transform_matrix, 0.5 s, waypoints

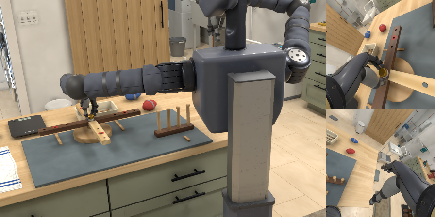R 465 -44 1353, 0 0 -100, 100 0 0, 96, tips 15 -12 123, 21 106 124, 4 106 125, -13 107 122, -28 104 102. L 529 530 1016, 0 0 -100, -83 56 0, 33, tips 15 -23 125, 24 -71 126, 6 -71 126, -10 -40 66, -21 -39 60. Base. Camera -1292 456 1771, 91 -13 -38, -16 -99 -5
right matrix: 0.000 1.000 0.000 0.465 1.000 0.000 0.000 -0.044 0.000 0.000 -1.000 1.353; gripper: 0.096; thumb: 0.015 -0.012 0.123; index: 0.021 0.106 0.124; middle: 0.004 0.106 0.125; ring: -0.013 0.107 0.122; little: -0.028 0.104 0.102
left matrix: -0.562 -0.827 -0.003 0.529 -0.827 0.562 0.003 0.530 -0.001 0.004 -1.000 1.016; gripper: 0.033; thumb: 0.015 -0.023 0.125; index: 0.024 -0.071 0.126; middle: 0.006 -0.071 0.126; ring: -0.010 -0.040 0.066; little: -0.021 -0.039 0.060
base: 0.000 0.000 0.000

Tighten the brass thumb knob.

right matrix: 0.001 1.000 0.000 0.466 1.000 -0.001 0.001 -0.046 0.001 0.000 -1.000 1.353
left matrix: 0.068 -0.998 -0.001 0.529 -0.998 -0.068 -0.004 0.529 0.003 0.001 -1.000 1.016; ring: -0.010 -0.040 0.065
base: 0.000 0.000 -0.001
